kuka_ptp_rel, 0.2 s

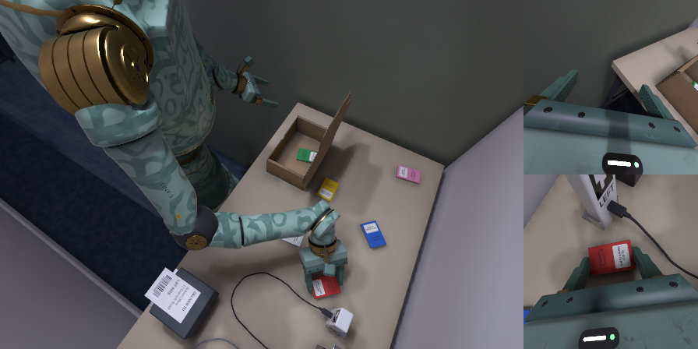R joints 12 26 -13 76 19 -98 -57, 409 -487 16, 8 -60 -79, -99 -14 0, 74. L joints -8 31 -52 114 -28 -78 -73, 336 183 71, 84 15 -53, 18 -98 1, 110. Torso joints 445. Base. Camera 227 -551 765, 5 49 -87, 99 -10 1

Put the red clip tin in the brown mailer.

R: PTP_REL {A1 -0.17, A2 0.01, A3 0.25, A4 0.58, A5 0.19, A6 -0.51, A7 -0.01}
R: GRIP(64.5)
